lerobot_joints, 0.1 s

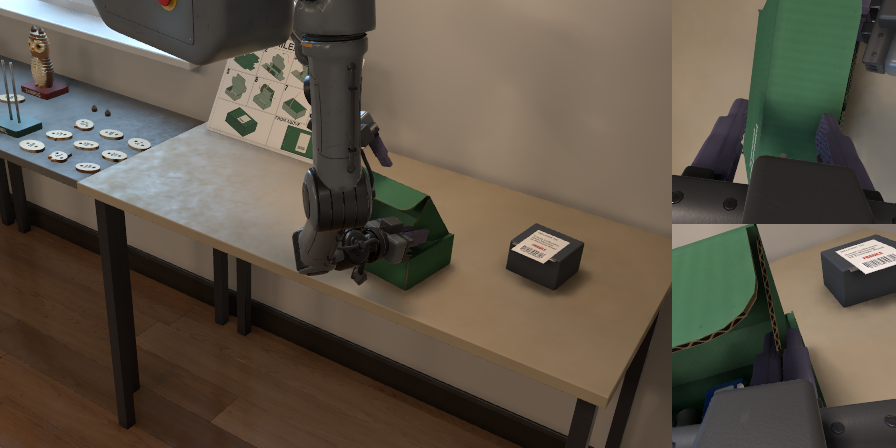R joints -3 10 -56 58 59 8 41, 430 -161 108, 98 -9 -18, -10 -99 -6, 6. L joints 77 13 -126 101 -24 -38 66, 413 -42 212, 38 -35 -86, -91 1 -41, 60. Torso joints 698. Base. Camera -789 -1024 973, 65 58 -50, 69 -72 5
{"right_j1.pos": -3.3, "right_j2.pos": 10.2, "right_j3.pos": -55.7, "right_j4.pos": 58.4, "right_j5.pos": 59.5, "right_j6.pos": 8.3, "right_j7.pos": 41.2, "right_grip.pos": 6, "left_j1.pos": 76.6, "left_j2.pos": 13.3, "left_j3.pos": -125.9, "left_j4.pos": 100.7, "left_j5.pos": -24.5, "left_j6.pos": -38.1, "left_j7.pos": 65.5, "left_grip.pos": 64, "t1.pos": 697.8, "forward.pos": 0.0, "left.pos": 0.0, "turn_left.pos": 0.0}

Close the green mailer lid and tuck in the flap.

{"right_j1.pos": -3.3, "right_j2.pos": 10.2, "right_j3.pos": -55.7, "right_j4.pos": 58.5, "right_j5.pos": 59.5, "right_j6.pos": 8.3, "right_j7.pos": 41.2, "right_grip.pos": 1, "left_j1.pos": 72.2, "left_j2.pos": 13.1, "left_j3.pos": -125.7, "left_j4.pos": 94.7, "left_j5.pos": -19.6, "left_j6.pos": -38.1, "left_j7.pos": 58.7, "left_grip.pos": 64, "t1.pos": 698.1, "forward.pos": 0.2, "left.pos": -0.2, "turn_left.pos": 0.0}
